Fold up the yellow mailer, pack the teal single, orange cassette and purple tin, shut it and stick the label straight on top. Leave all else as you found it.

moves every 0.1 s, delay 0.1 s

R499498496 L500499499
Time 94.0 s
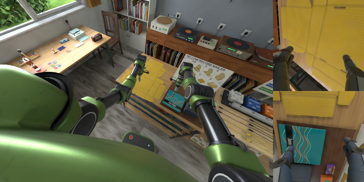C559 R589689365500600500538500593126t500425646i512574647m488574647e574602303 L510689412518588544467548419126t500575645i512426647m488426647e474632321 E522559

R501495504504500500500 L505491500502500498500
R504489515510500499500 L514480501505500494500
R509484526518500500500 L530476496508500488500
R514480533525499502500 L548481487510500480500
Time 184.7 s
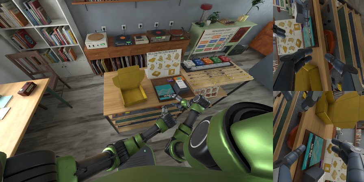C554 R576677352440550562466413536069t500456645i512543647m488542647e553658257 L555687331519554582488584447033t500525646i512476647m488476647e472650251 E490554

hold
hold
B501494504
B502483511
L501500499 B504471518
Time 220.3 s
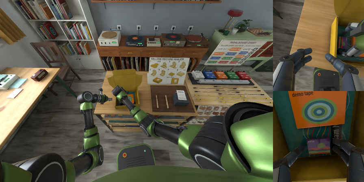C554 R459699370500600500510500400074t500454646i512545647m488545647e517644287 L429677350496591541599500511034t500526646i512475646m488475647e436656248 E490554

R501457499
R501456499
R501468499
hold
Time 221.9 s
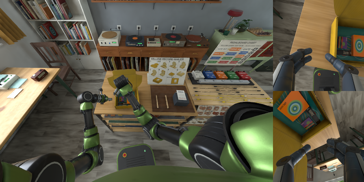C554 R457658361452587509451482414034t500475644i512527646m488526646e523648283 L429677350496591541599500511034t500526646i512475646m488475647e436656248 E490554

R501473500496534526500t500495502i500502501m500502501 L514502504
R503473502495534526500m500506501 L523505507
R505473504495534526500t500494501 L529508509
R507473505496533525500 L532514511
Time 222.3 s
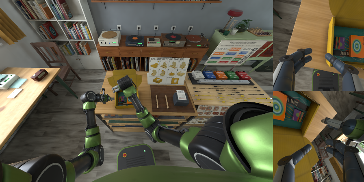C554 R457648363434570529430458442040t500471646i512528647m488528646e526650280 L436679353496591540599500511034t500526646i512475646m488475647e437656248 E490554

R509474506496533525500 L532520511500501500500
R511475507496534525500 L525525508
R513476508495534525500 L516527504
R515477508496535525500 L507528501
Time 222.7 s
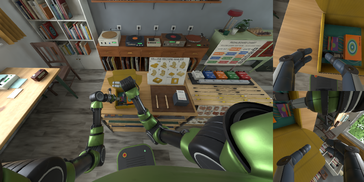C554 R460639366433551554429434475041t500471646i512528647m488529646e528651278 L445687356496592540600500510034t500526646i512475646m488475647e439656248 E490554

R517479508496535524500 L503527500
R520481508496535524500 L501523499
R522482508495535524500 L501519499
R523485508495535524500 L500513499
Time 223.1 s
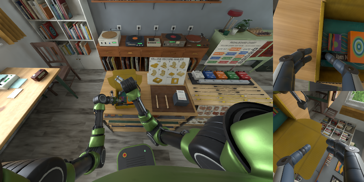C554 R467632370449537578448415507041t500471646i512528647m488529646e528652277 L446696357496591540600500510034t500526646i512475646m488475647e439657247 E490554

R523487509495535523500 L500507499
R522490512495536522500 L500503499
R521492517495535521500
R517496524496528516500
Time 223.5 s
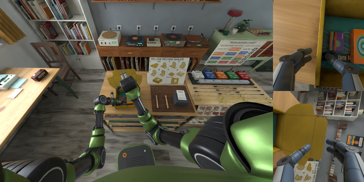C554 R475628375478532592482406528041t500471646i512528647m488529646e526651279 L446698357496591540600500510034t500526646i512475646m488475647e439657247 E490554

R512498528497519511500
R506499522
hold
R501499501500501501500
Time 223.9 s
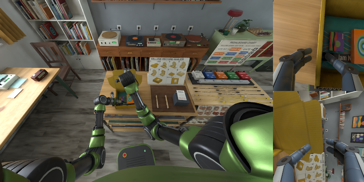C554 R479627383490533594496406533041t500471646i512528647m488529646e524648284 L446698356496591540600500510034t500526646i512475646m488475647e439657246 E490554

R501499498
R501499498500500500500
R501500502t500498500i500502500m500502500 Lt500496500i500504500m500505500
R499501515 Lt500495500
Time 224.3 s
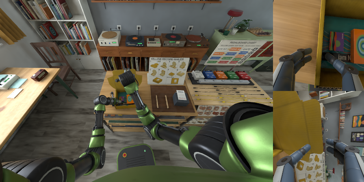C554 R479627383491533594497406533041t500470646i512529647m488529646e524648284 L446698357496591540600500510033t500526646i512475646m488476647e439657247 E490554

R497503529499500500500 Lt500495500i500504500m500505500
R497506536 Lt500495500i500504500m500505500
R497509533 Lt500495500i500504500m500505500
R499514524 Lt500495500i500504500m500505500
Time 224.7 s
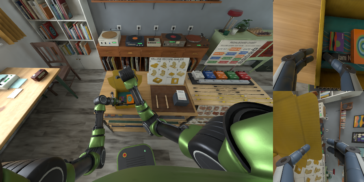C554 R478630394491534594496406534044t500469646i512530647m488530646e522645290 L446698356496591540600500510021t500519646i512480646m488482647e439657246 E490554

R499516513501500500500 Lt500495500i500504500m500505500
R501516500505500500500 Lt500495500i500504500m500505500
R502514489510500501500 Lt500495500i500504500m500505500
R502512482516500502500 Lt500495500i500504500m500506500
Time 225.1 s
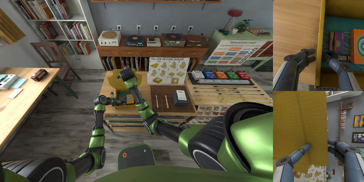C554 R477635397491529595497404529045t500469645i512531647m488532646e524647288 L446698356496591540600500510011t500514646i512485646m488488647e439657246 E490554

R502511480519500502500 Lt500499500i500504500m500506500
R502511482521500502500t500499500m500497500 Li500504500m500501499
R502511485522500502500t500501500i500498499m500498500 Lt500501499i500505500
R502512488523500502500t500504499i500494499m500495499 Li500505500m500500499
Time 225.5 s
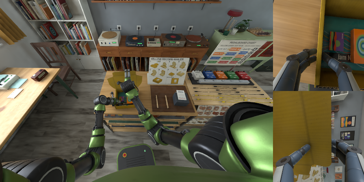C554 R478637391491505599500400505049t500470645i512536647m488536647e531653275 L446698357496591541600500510009t500514646i512489647m488489647e439657247 E490554

R502513489522500502500t500509498i500490498m500490498 Lt500493497i500503498m500506498
R502513489521500502500t500513496i500484497m500484497 Lt500481491i500511494m500515494
R502514489520499501500t500516495i500480496m500481496 Lt500471484i500519489m500523489
R502517490519499501500t500509497i500482497m500482497 Lt500470482i500522488m500524487
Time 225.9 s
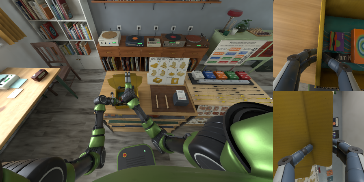C554 R478640388491479597502402479035t500482642i512534646m488534646e537656266 L446698357496591540600500510004t500511644i512490646m488491646e439657248 E490554

R501518490518500501500t500500501i500488498m500489498 Lt500472483
R501518490515500501500t500493503i500496500m500497500
R501520490512500501500t500483505i500504502m500504502 Lm500524488
R501520491508499501500i500505502m500505502
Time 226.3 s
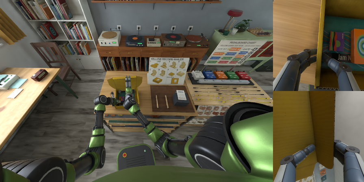C554 R479645385491461592503408461033t500478644i512529646m488529646e541657261 L446698357496591540600500510003t500511644i512490645m488491646e439657247 E490554

R501521493
R501521495499500500500
R501521498496500499500m500497500
R501520500494500499500i500495499m500495499
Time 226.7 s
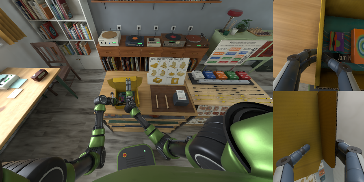C554 R479652383491459591504409460051t500469646i512537648m488537648e542657260 L446698357496591540600500510003t500511644i512490645m488491646e439657247 E490554

R500519502493500499500i500493499m500493499
R500516504492501499500i500492499m500492499
R500512504492500499500i500491498m500491499
R501502500497500500500i500490498m500490498
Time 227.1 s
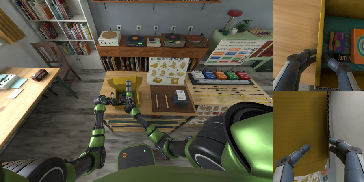C554 R478657384491467594503405467050t500468646i512536648m488536648e541657261 L446698357496591540600500510003t500511644i512490645m488491646e439657247 E490554

R501491494503500500500i500489498m500489498
R502482488503500500500i500490498m500490498
R502476484499500500500m500493499 Lt500473485m500525487
R503474480494500500500
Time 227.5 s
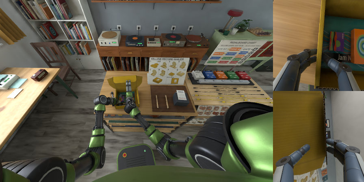C554 R479651380490467594503405468041t500468646i512526646m488526646e543657258 L446698357496591540600500510003t500511644i512490645m488491646e439657247 E490554

R503474476492501499500
R503477470490500499500i500499500m500499500
R503480467490500499500i500502501m500502500
R502487475493500499500i500505501m500505501
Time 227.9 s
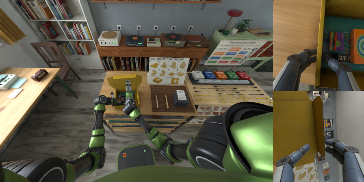C554 R480645372490478597502402478039t500468646i512525645m488525646e546658254 L446698357496591540600500510003t500511644i512490645m488491646e439657247 E490554

Ri500505501m500505501
hold
Rm500502500
hold
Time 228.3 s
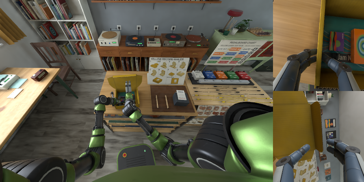C554 R480643369490481598501402481044t500468646i512530646m488530647e547658254 L446698357496591540600500510003t500511644i512490645m488491646e439657247 E490554

R503500498500500501500t500498500i500503500m500503500 Lt500479489i500517492m500519490
R515503493498501502500 Lt500493497i500506498m500507497
R530508489495503504500 Lt500501500i500499500m500499500
R544517492488506510500 Lt500502500i500498500m500498500
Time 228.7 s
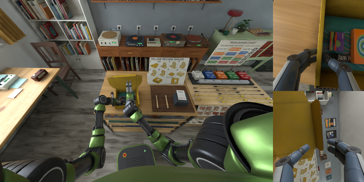C554 R486645367493484599504401485048t500467646i512532646m488532647e550658251 L446698357496591540600500510007t500513645i512489646m488489647e439657247 E490554

R551525498481510516500 L501498499t500503500i500497500m500497500
R548532506476512521500 L501494499t500503500i500496500m500496500
R541536511472513523500 L500487499t500513500i500487500m500486500
R531535515470512525500 L500477499t500519501i500481501m500480500
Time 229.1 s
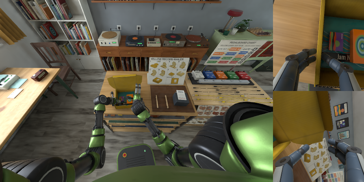C554 R501656369506510599525404508049t500467646i512533646m488532647e552658248 L446696357496591541600500510016t500517645i512484646m488484647e439657247 E490554

R524532517470511526500 L498468500m500483500
R517525520470509527500 L493462502501501500500t500509500
R513518522470507528500 L486460506502503499500
R510506527471504530500 L477457515503507499500t500501500
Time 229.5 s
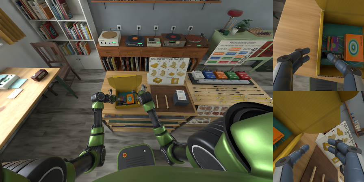C554 R509667376507548588556426536049t500467646i512533646m488532647e546658258 L444684358497591542600499509048t500533645i512469647m488468647e438656250 E490554

R510495531472501531500 L470454525505511499500
R513478536475496532500 L465452536509516499500
R518464539478493532500 L464453542512520499500
R521455537482491529500 L464452544514522499500
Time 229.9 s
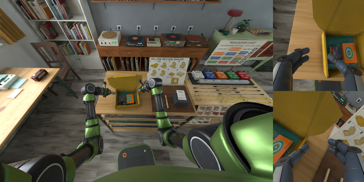C554 R513663387482571568577467555049t500467646i512533646m488532647e546653281 L432668369506586550600498491049t500534646i512468647m488467647e432651265 E490554

R521453533487490525500 L465452542515523498500
R512462526491491519500 L470453538516524498500
R502473520494492513500 L477457533516523497500
R496486511497495507500 L493471526512520498500
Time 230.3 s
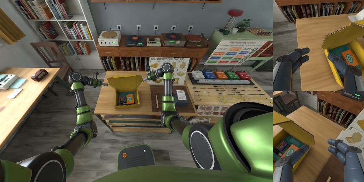C554 R517649397457572554575495567049t500467646i512533646m488532647e551644300 L421651383525575561592500462049t500534646i512468647m488467647e421641281 E490554

L507486518507516498500
L512497510503510500500
L508499503501505500500
R501499498500500500500
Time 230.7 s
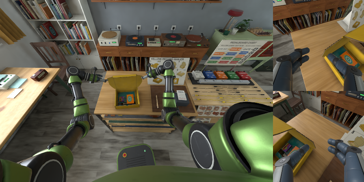C554 R516648399454571552573498568049t500467646i512533646m488532647e552642302 L424648389535571561586502448049t500534646i512468647m488467647e419636287 E490554

hold
hold
hold
hold
